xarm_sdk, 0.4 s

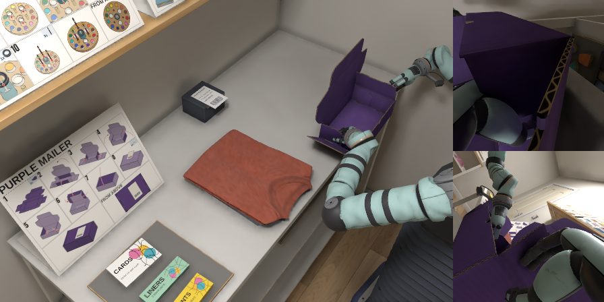R 479 -256 112, 38 52 -76, 3 82 57, 33, tips 13 16 105, 17 60 105, 4 63 106. L 516 0 26, 73 9 -68, -16 99 -4, 0, tips 14 -34 104, 17 -43 105, 4 -42 105. Base. Camera -23 1058 1140, 49 -48 -72, -70 -71 0
right.set_servo_cartesian([479.0, -255.7, 112.0, 143.3, 17.4, 165.3])
right.set_gripper_position(352)
right.move_thumb(12.5, 15.9, 104.7)
right.move_index(17.1, 60.5, 104.8)
right.move_middle(3.7, 63.3, 105.6)
left.set_servo_cartesian([516.0, -0.2, 26.1, -177.0, 47.1, -168.8])
left.set_gripper_position(0)
left.move_thumb(13.5, -33.7, 104.0)
left.move_index(17.5, -43.0, 105.0)
left.move_middle(4.3, -42.1, 104.5)
base.move(0.0, 0.0, 0.0)

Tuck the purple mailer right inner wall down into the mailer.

right.set_servo_cartesian([481.1, -242.4, 99.8, 142.3, 15.5, 174.4])
right.set_gripper_position(532)
right.move_thumb(12.4, 8.9, 104.7)
right.move_index(18.2, 78.7, 104.8)
right.move_middle(3.7, 69.9, 105.6)
left.set_servo_cartesian([516.2, 0.1, 22.5, -177.2, 47.3, -168.9])
left.set_gripper_position(3)
left.move_thumb(18.6, -69.1, 81.7)
left.move_index(15.6, -20.5, 92.0)
left.move_middle(4.8, -28.3, 94.9)
base.move(0.2, 0.1, 0.0)
